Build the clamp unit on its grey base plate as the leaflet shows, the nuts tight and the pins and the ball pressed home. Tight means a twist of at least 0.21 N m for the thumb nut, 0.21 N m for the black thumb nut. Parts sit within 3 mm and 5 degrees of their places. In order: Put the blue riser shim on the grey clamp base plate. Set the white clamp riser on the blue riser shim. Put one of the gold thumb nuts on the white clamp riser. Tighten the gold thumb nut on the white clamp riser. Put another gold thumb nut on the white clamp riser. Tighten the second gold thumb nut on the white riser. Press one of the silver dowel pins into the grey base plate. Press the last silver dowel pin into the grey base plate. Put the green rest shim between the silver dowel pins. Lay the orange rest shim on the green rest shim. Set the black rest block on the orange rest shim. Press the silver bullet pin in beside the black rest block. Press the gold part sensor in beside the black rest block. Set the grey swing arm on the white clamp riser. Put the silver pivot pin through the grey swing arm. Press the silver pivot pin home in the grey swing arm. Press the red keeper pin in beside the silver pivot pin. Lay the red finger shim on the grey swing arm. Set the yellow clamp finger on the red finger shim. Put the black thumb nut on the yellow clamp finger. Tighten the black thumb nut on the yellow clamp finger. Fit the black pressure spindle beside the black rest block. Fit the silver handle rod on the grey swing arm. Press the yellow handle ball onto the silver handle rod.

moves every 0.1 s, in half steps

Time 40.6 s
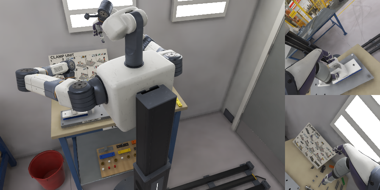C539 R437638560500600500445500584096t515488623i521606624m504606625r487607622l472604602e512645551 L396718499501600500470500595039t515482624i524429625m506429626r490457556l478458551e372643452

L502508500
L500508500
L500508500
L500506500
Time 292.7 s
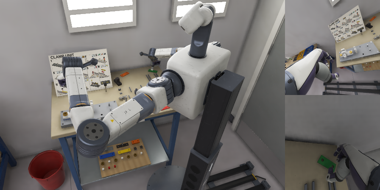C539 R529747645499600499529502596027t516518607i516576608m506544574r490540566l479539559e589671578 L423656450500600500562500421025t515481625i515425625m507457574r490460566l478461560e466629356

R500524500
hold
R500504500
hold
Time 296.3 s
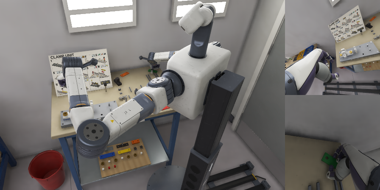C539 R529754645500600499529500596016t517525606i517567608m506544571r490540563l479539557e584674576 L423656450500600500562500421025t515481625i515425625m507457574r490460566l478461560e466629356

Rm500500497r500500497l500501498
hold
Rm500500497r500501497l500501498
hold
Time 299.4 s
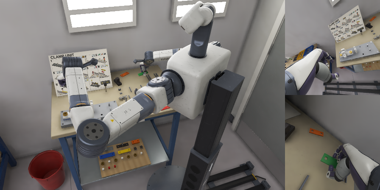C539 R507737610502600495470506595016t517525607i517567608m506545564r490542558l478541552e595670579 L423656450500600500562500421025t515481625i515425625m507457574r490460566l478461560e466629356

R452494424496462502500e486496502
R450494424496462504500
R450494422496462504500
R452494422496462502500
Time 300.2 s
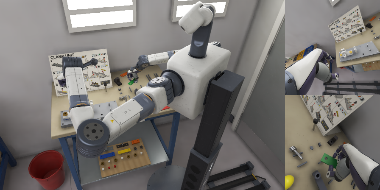C539 R486735576504599489423510563016t517525607i517567608m506545564r490542558l478541552e585671577 L423656450500600500562500421025t515481625i515425625m507457574r490460566l478461560e466629356

R452492422496462504500
R453494420494462503500
R450494424496462504500
R450494424496462504500
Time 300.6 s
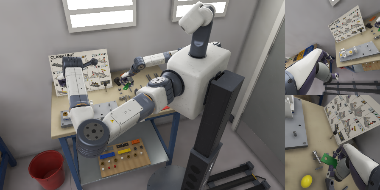C539 R477734562505599488410510542016t517525607i517567608m506545564r490542558l478541552e577672575 L423656450500600500562500421025t515481625i515425625m507457574r490460566l478461560e466629356

R450492422495462506500e451496486
R452494422493462505500
R452494424493462505500
R452494424493462505500
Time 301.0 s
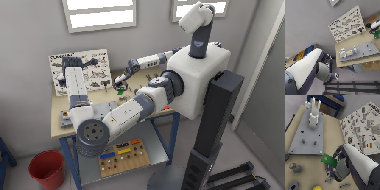C539 R466732544506599485401507513016t517525607i517567608m506545564r490542558l478541552e567672572 L423656450500600500562500421025t515481625i515425625m507457574r490460566l478461560e466629356

R452494424495462506500
R452496424495464506500
R452500424495464506500
R456508431495466506500
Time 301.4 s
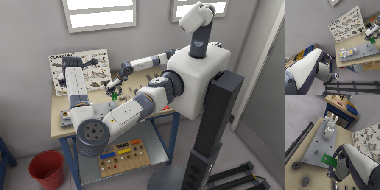C539 R456732528506598483401504486016t517525607i517567608m506545564r490542558l478541552e555673565 L423656450500600500562500421025t515481625i515425625m507457574r490460566l478461560e466629356

R463516439495470506500
R473528455496478504500e464510462
R481536470498486502500e474512467
R492534485500492502500e486512478
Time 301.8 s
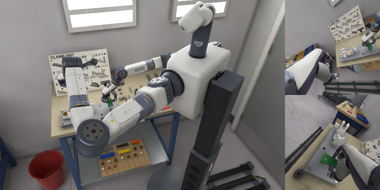C539 R450737518507598482405501469016t517525607i517567608m506545564r490542558l478541552e547675557 L423656450500600500562500421025t515481625i515425625m507457574r490460566l478461560e466629356

R499524494
R500510500
hold
hold
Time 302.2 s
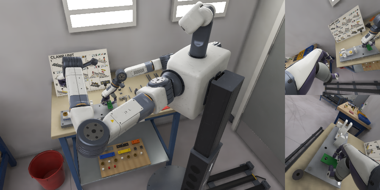C539 R450740517507598482405501468016t517525607i517567608m506545564r490542558l478541552e547676555 L423656450500600500562500421025t515481625i515425625m507457574r490460566l478461560e466629356

R500500500
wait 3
R500502502498502500500
R500504502
R500504500496500500500
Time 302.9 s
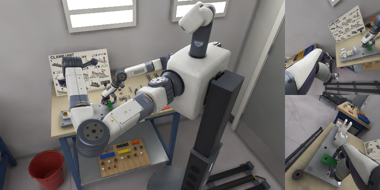C539 R450740517507598481405500469016t517525607i517567608m506545564r490542558l478541552e547676555 L423656450500600500562500421025t515481625i515425625m507457574r490460566l478461560e466629356

R500504498
R502506500
R502508500
R500508500
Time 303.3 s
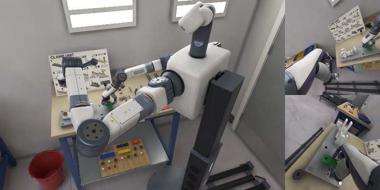C539 R450742517507598480405500468016t517525607i517567608m506545564r490542558l478541552e547677554 L423656450500600500562500421025t515481625i515425625m507457574r490460566l478461560e466629356

hold
R500502500
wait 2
R500502500
R500506500
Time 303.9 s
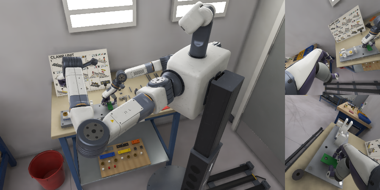C539 R450742517507598480405500468016t517525607i517567608m506545564r490542558l478541552e547678554 L423656450500600500562500421025t515481625i515425625m507457574r490460566l478461560e466629356

R500510500
R500512500
R500512500
R500512500
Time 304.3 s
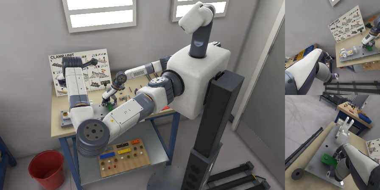C539 R450744517507598480405500468016t517525607i517567608m506545564r490542558l478541552e547679553 L423656450500600500562500421025t515481625i515425625m507457574r490460566l478461560e466629356

R500512500
R500512500
R500512500498500502500
R500512500
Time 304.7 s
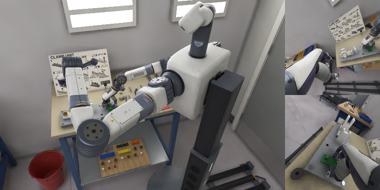C539 R450747517506598480405500468016t517525607i517567608m506545564r490542558l478541552e547680552 L423656450500600500562500421025t515481625i515425625m507457574r490460566l478461560e466629356

R500512500
R500508500
R500500500
hold
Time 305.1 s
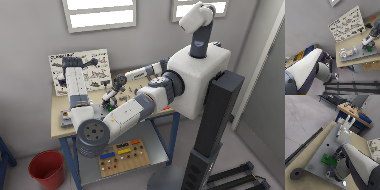C539 R450748517506598479405499468016t517525607i517567608m506545564r490542558l478541552e547680551 L423656450499600500562500421025t515481625i515425625m507457574r490460566l478461560e466629356

hold
Rt498502499r500501499
hold
hold
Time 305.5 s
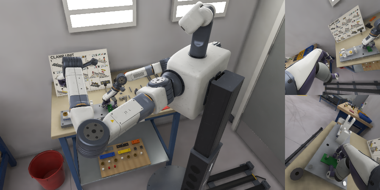C539 R450748517506598479405499468016t517525607i517567608m506545564r490542557l478541552e547680551 L423656450500600500562500421025t515481625i515425625m507457574r490460566l478461560e466629356

R500500502t499502499i501496498
Rt500501500i500499500
Rt500499500i500501500
Rt500496500i500503500
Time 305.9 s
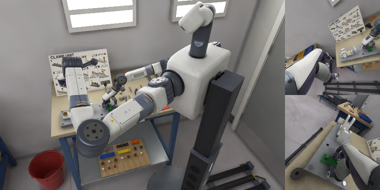C539 R450748517506598479405499468017t517524607i517568608m506545564r490542557l478541552e547680551 L423656450500600500562500421025t515481625i515425625m507457574r490460566l478461560e466629356

Rt499494500i499506500
Rt500494500i499508500m500500502r500500503l500499502
Rm500497506r500500504l501497503
Rm500498508r500500504l501497504
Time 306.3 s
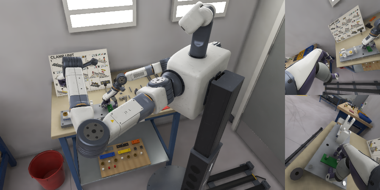C539 R450747517506598479405499468027t516518607i516576608m506543567r490542560l479539555e547680552 L423656450500600500562500421025t515481625i515425625m507457574r490460566l478461560e466629356

Rm500500507r500500503l501498503
Rm500500507l500500502
R500502502m500501508r500500502l500500502
R500494502m500502508r500500503
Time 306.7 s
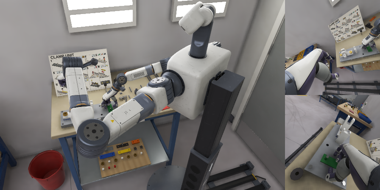C539 R450747517506598480405499468027t517518607i516576608m506543576r490542563l479538558e547680552 L423656450500600500562500421025t515481625i515425625m507457574r490460566l478461560e466629356

R500482500r500499503
R500462500r500499502l500501501
R500450498m500500498r500499501
R500450500m500499496r500499501l500501501
